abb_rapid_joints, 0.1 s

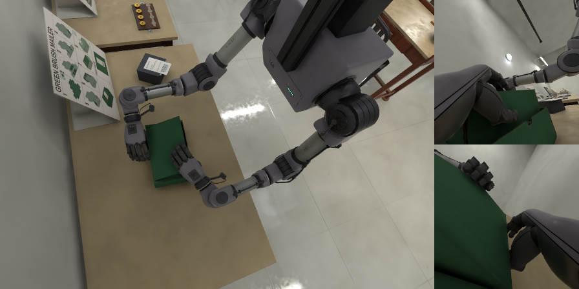R joints 31 -1 65 66 -85 -70, 565 -54 830, -4 51 -86, 26 83 49, 54, tips 15 13 124, 24 81 125, 5 81 125, -14 81 122, -35 81 109. L joints 2 4 95 107 -74 -67, 428 19 905, 3 -93 -36, -37 32 -87, 43, tips 16 -17 125, 23 -75 126, 5 -75 126, -13 -75 122, -34 -76 110. Torso joints 454. Base. Camera 571 309 1718, -31 -29 -91, -89 43 17
T_ROB_R: MoveAbsJ [31.0,-0.5,65.3,65.6,-85.2,-70.4], vmax, fine, tool0;
T_ROB_R: g_MoveTo 53.5;
T_ROB_R: Set_thumb [14.5,12.7,124.3];
T_ROB_R: Set_index [23.6,80.9,124.9];
T_ROB_R: Set_middle [5.0,81.5,125.5];
T_ROB_R: Set_ring [-13.9,81.4,121.8];
T_ROB_R: Set_little [-35.3,81.4,109.5];
T_ROB_L: MoveAbsJ [1.5,4.4,95.2,106.7,-73.6,-66.6], vmax, fine, tool0;
T_ROB_L: g_MoveTo 42.9;
T_ROB_L: Set_thumb [16.1,-16.9,124.6];
T_ROB_L: Set_index [23.0,-74.8,125.5];
T_ROB_L: Set_middle [5.0,-74.8,125.6];
T_ROB_L: Set_ring [-13.3,-75.1,122.0];
T_ROB_L: Set_little [-34.1,-75.9,109.7];
Set_torso [453.8];
Set_base [0.0,0.0,0.0];

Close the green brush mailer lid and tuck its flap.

T_ROB_R: MoveAbsJ [30.9,-0.6,65.5,65.6,-85.3,-70.4], vmax, fine, tool0;
T_ROB_R: g_MoveTo 53.4;
T_ROB_R: Set_thumb [15.2,13.4,124.8];
T_ROB_R: Set_index [23.6,81.9,125.9];
T_ROB_R: Set_middle [5.0,81.7,125.4];
T_ROB_R: Set_ring [-14.3,81.5,121.8];
T_ROB_R: Set_little [-34.9,81.6,109.4];
T_ROB_L: MoveAbsJ [0.4,4.3,97.6,103.6,-72.4,-60.0], vmax, fine, tool0;
T_ROB_L: g_MoveTo 34.8;
T_ROB_L: Set_thumb [15.1,-24.5,123.1];
T_ROB_L: Set_index [23.0,-71.4,125.1];
T_ROB_L: Set_middle [5.0,-71.7,124.6];
T_ROB_L: Set_ring [-13.3,-73.2,122.0];
T_ROB_L: Set_little [-34.1,-73.9,109.7];
Set_base [0.0,-0.1,0.0];
